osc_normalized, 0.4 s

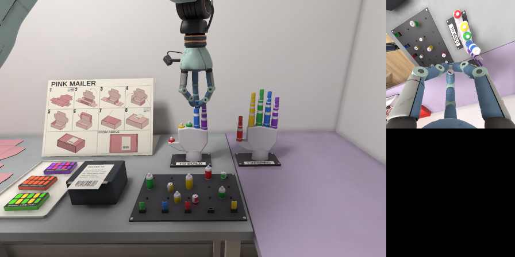R 548 50 234, 1 0 -100, 91 -42 1, 10, tips 0 -12 146, 12 6 146, -11 6 145. Base. Camera -16 -276 400, 80 48 -36, 51 -86 -3

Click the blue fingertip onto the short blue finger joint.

[0.279, 0.183, 0.057, 0.000, 0.004, -0.608, 1.00, 0.000, 0.000, 0.000, 0.000, 0.000, 0.000, 0.006, 0.008, 0.000, 0.000, 0.000, 0.000]
